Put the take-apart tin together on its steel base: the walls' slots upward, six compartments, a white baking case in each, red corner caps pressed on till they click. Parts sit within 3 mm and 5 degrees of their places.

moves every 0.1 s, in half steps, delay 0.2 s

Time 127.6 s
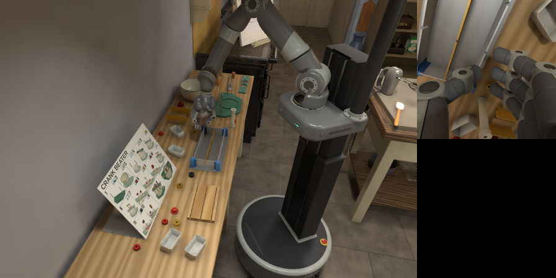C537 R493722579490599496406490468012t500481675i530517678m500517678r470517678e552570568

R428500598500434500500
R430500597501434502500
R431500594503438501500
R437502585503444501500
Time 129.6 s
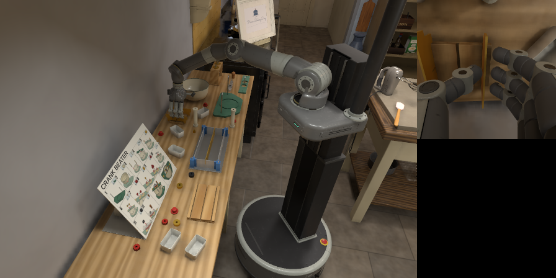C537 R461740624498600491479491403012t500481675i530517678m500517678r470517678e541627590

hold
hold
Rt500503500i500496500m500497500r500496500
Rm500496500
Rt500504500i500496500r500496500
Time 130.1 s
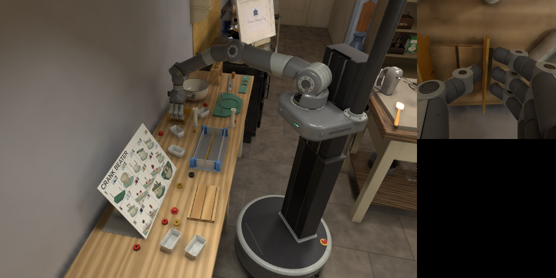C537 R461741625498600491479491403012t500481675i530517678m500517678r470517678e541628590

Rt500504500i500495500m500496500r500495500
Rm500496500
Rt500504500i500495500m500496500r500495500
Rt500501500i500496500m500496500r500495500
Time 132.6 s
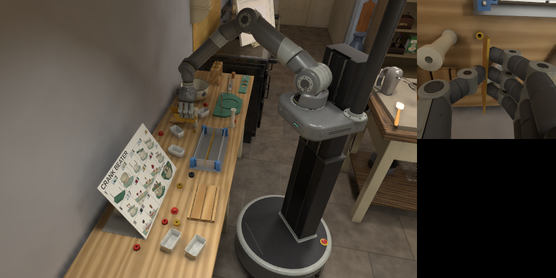C537 R481725595497600491480491402000t500488674i530509677m500509677r470509677e553585585

R559500412498498497500
R541500440499498498500
R524500467
R511500487
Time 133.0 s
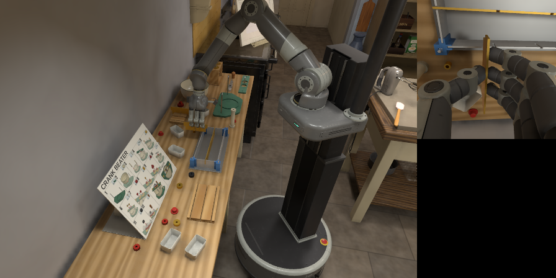C537 R494724575497600491481490402000t500488674i530509677m500509677r470509677e555575578

hold
hold
R500500500499498498500
hold
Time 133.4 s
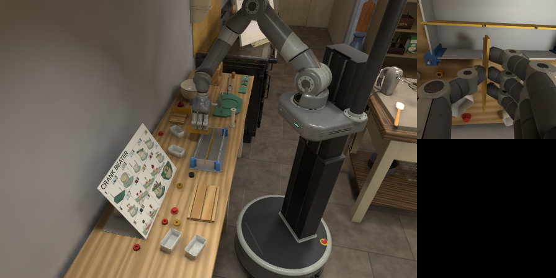C537 R496724572497599490482490402000t500488674i530509677m500509677r470509677e555575577

R512500497
R529502494498500501500
R549502491
R564502489498500501500
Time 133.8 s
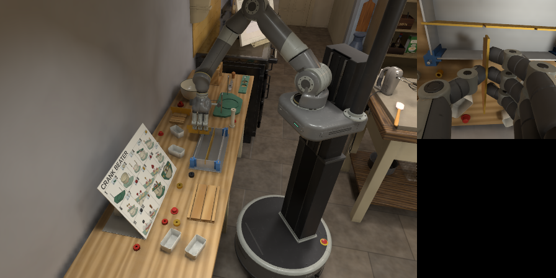C537 R498725571498599490482489402000t500488674i530509677m500509677r470509677e556574578

R564504489
R558504491498502501500
R539510495
R518516498499500498500
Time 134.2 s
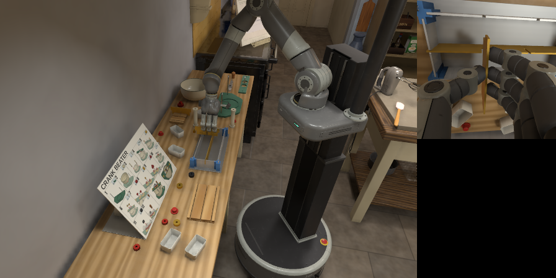C537 R511726569497599489482488402000t500488674i530509677m500509677r470509677e561570578

R503514498
hold
hold
hold
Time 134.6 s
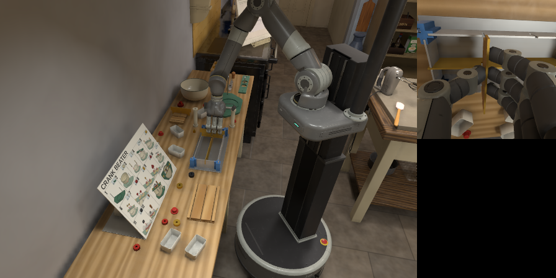C537 R515728569497599488482488402000t500488674i530509677m500509677r470509677e560571579

R500500500
R500502500
R501506502
R500510500
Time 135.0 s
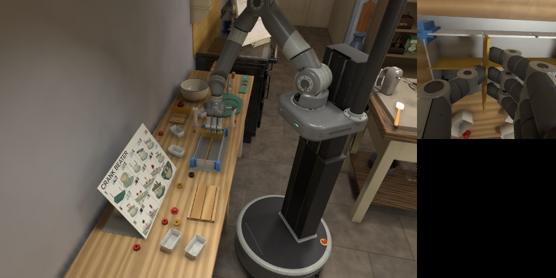C537 R515728569497599488482488402000t500488674i530509677m500509677r470509677e560571579

R500516500
R500520500
R500520500
R500518500501500502500
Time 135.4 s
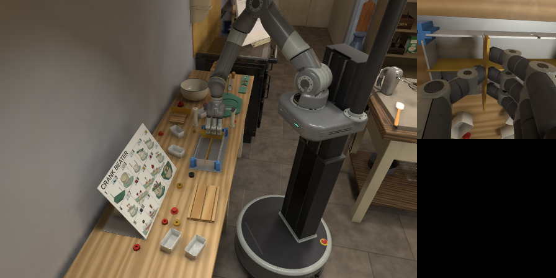C537 R515731569498599488482488402000t500488674i530509677m500509677r470509677e558573580

R500516500
R500512500
R500512500
R500512500
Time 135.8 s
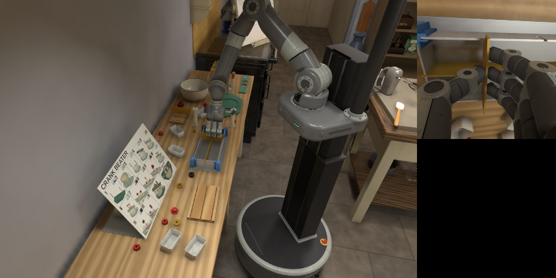C537 R515735569497599488482488402000t500488674i530509677m500509677r470509677e556576580

R500508500
hold
hold
R500506500
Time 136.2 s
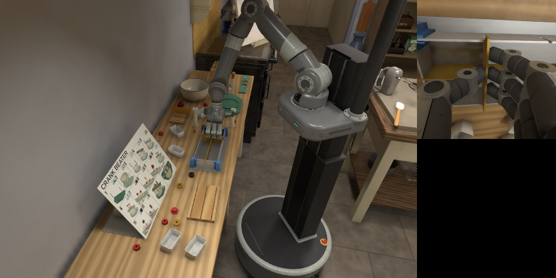C537 R515737569497599488482488402000t500488674i530509677m500509677r470509677e555577580

R500516500
R500520500
R500518500500498500500t500514494i500492497m500492497r500492497
Rt500505498i500497499m500497499r500497499
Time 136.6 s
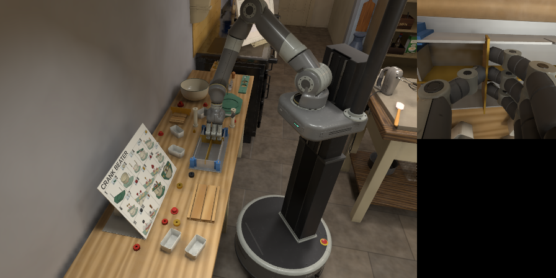C537 R515740569497599488482488402000t500488674i530509677m500509677r470509677e553579581

R500502500500500500500t500499500i500501500m500501500r500501500
Rt500498500i500502500m500502500r500502500
Rt500497500i500504500m500503500r500503500
Rt500497500i500504500m500504500r500504500
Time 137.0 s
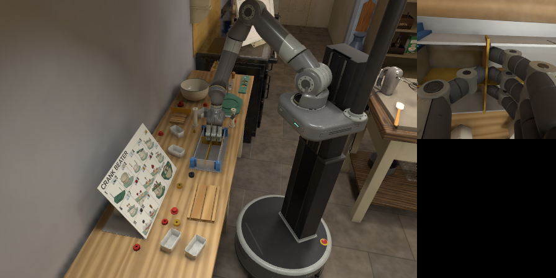C537 R515741569497599488483488402001t500486675i530510678m500510678r470510678e553580581

Rt500497500
Ri500504500m500504500r500504500
Rt500498500
Rm500503500
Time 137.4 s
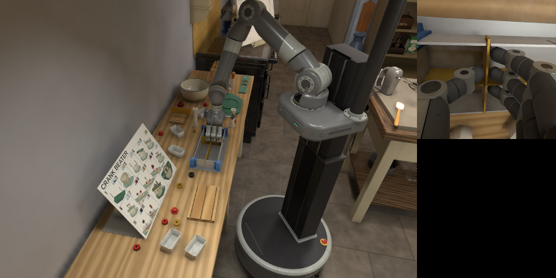C537 R515741569497599488483488402007t500483675i530514678m500514677r470514678e552581581

Rt500498501r500502501
hold
hold
R500482500
R500460500i500501500
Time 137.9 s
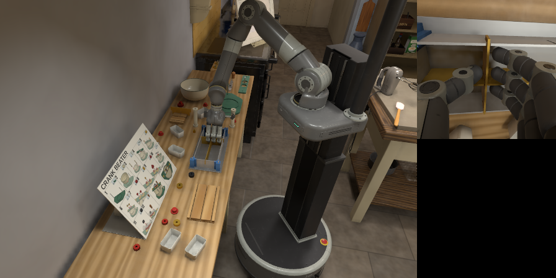C537 R515741569497599488483488402012t500481676i530516678m500517678r470517678e552581581

R503428501
R499404503
R488404519
R476422538500500500500
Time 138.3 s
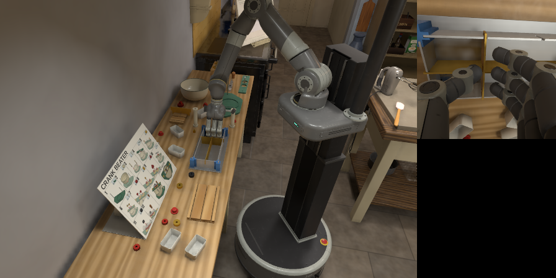C537 R515727569497599489483488402012t500481676i530517678m500517678r470517678e561570579

R456454569501502502500
R438482594
R432498607499502503500
R430502608502502503500
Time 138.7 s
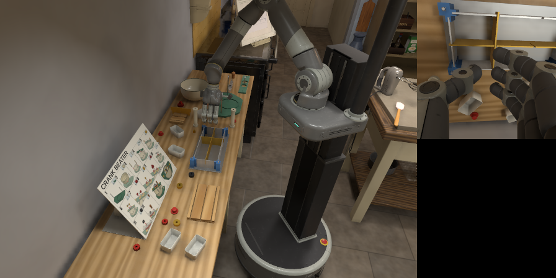C537 R506715583496599489482489402012t500481676i530517678m500517678r470517678e568568583

R430500608
R430500608502502503500
R430500608503502505500
R433500609503502505500
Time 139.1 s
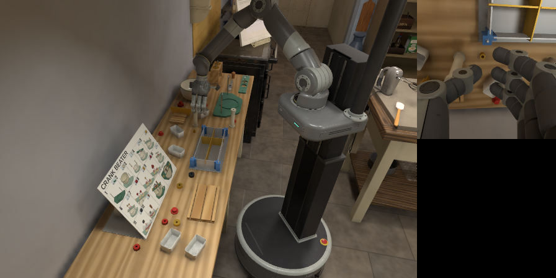C537 R490715607494599490481489402012t500481676i530517678m500517678r470517678e564580592

R434500603505502504500
R436502598505502504500
R443508587
R451514577502502503500
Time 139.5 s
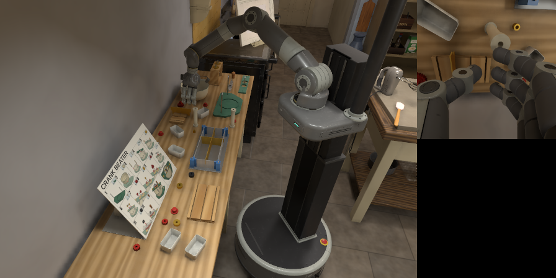C537 R476715630492599491480490403012t500481676i530517678m500517678r470517678e557597597

R459530563503502505500
R473562540
R485578518
R493564507
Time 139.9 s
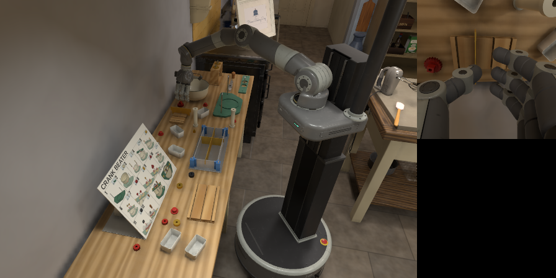C537 R467723644490599492479490403012t500481676i530517678m500517678r470517678e550618598

R497538502
R500516500503500501500
hold
R499500498
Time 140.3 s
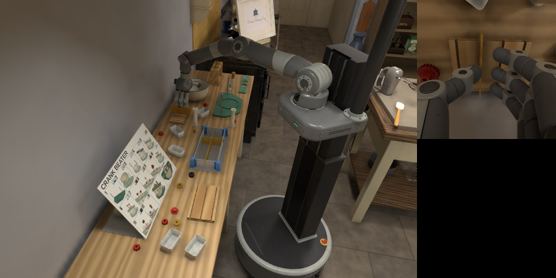C537 R466733645490599493479491403012t500481676i530517678m500517678r470517678e548626597

hold
hold
R499508503
R500518507
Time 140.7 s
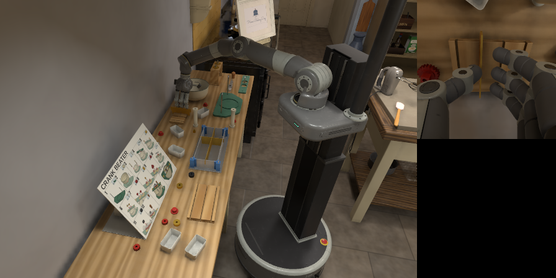C537 R466733645490599493479491403012t500481676i530517678m500517678r470517678e548626597

R499528505
R499534505
R498530504
R499522503
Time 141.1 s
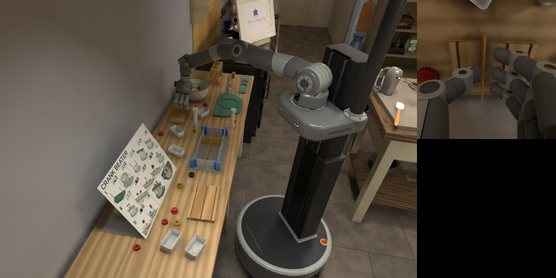C537 R466739646490599493479491403012t500481676i530517678m500517678r470517678e547633596

R500512500
hold
hold
Rt500504500i500497501m500497501r500495500
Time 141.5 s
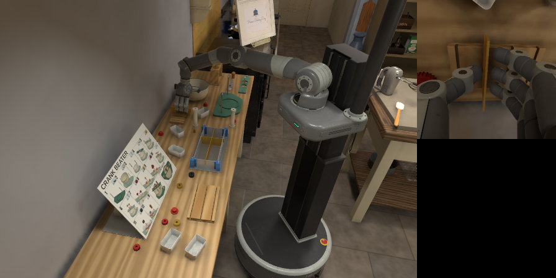C537 R466742646490599493479491403012t500481676i530517678m500517678r470517678e546636596

Rt500505500i500496501m500496501r500494500
Rt500505500i500495500
Rt500505500i500494500m500494500r500494500
Rt500505500i500494500m500494500r500494500
Rt500505500i500494500m500494500
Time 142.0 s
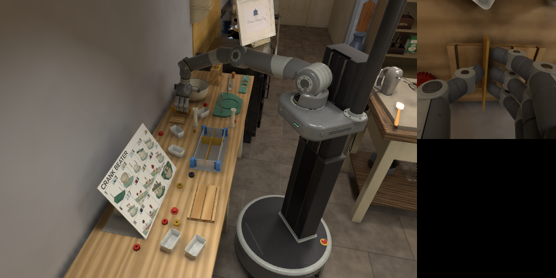C537 R466742646490599493479491403005t500485676i530513678m500514679r470512678e546636596

Rt500504498i500498499m500498499r500497499
R500500500t500513493i500495496m500495496r500494496
Rt500521489i500491495m500491495r500489494
Rt500522488i500489495m500490495r500488494
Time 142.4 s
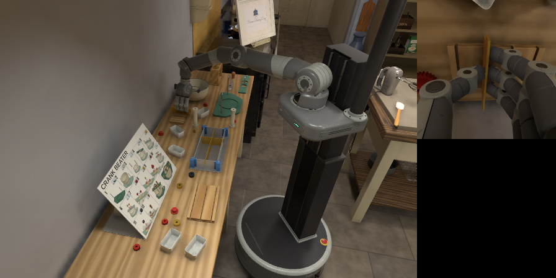C537 R466741646490599493479491403000t500487677i530510679m500510679r470509679e546636596

Rt500521489m500489495
hold
hold
R502486499m500489496
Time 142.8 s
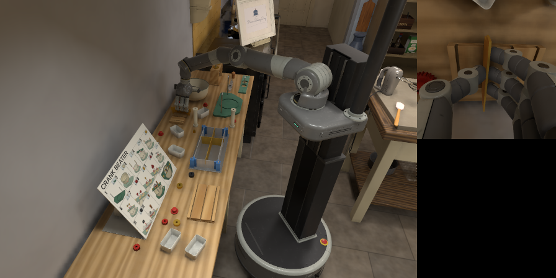C537 R466742646490599493479491403000t500489675i530510678m500509677r470509678e546636596

R502472499
R501452502
R503436501
R500408500e516428507
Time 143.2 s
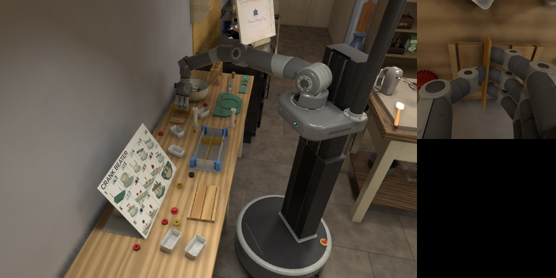C537 R466738646490599493479491403000t500489675i530510678m500509678r470509678e547630597

R502388496e520418506
R506392482
R510414463
R515448437
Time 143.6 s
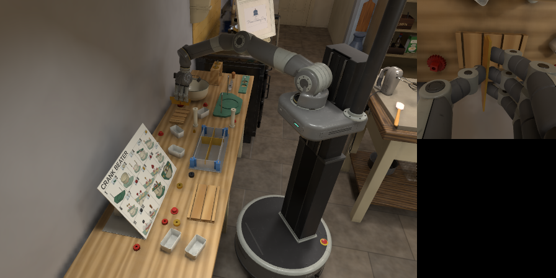C537 R466717646489599494479492403000t500489675i530510678m500509678r470509678e552612598

R522476416497498499500
R528492401
R531498390
R533500377
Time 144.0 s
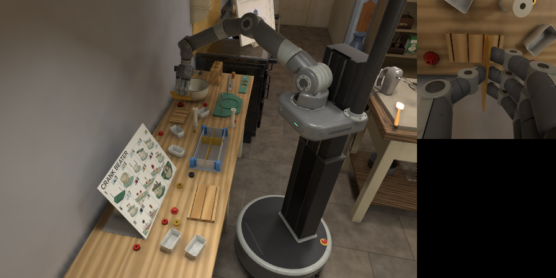C537 R470707631489599493480491402000t500489675i530510678m500509678r470509678e558592595

R533500374499498498500
R534498376
R534500379497498499500
R534500379
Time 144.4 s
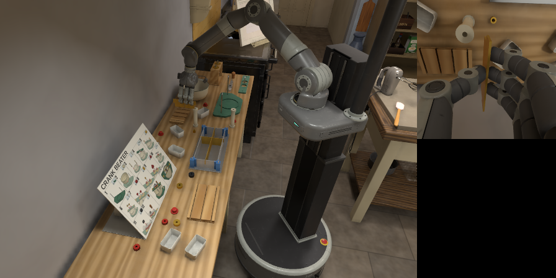C537 R477707604489599493481491402000t500489675i530510678m500509678r470509678e561577586

R533500377
R533498377497498499500
R533498377
R532506384
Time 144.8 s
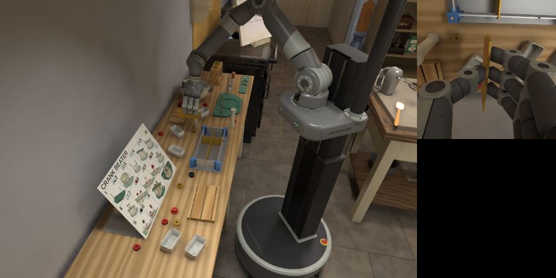C537 R485707577489599492481490402000t500489675i530510678m500509678r470509678e561567575

R530516395499498498500
R522540421
R511568456
R505576481
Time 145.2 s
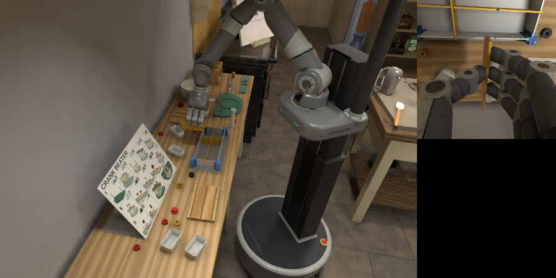C537 R491710552489599492483490402000t500489675i530510678m500509678r470509678e557563564

R501558495
R502532499
R502510499
hold
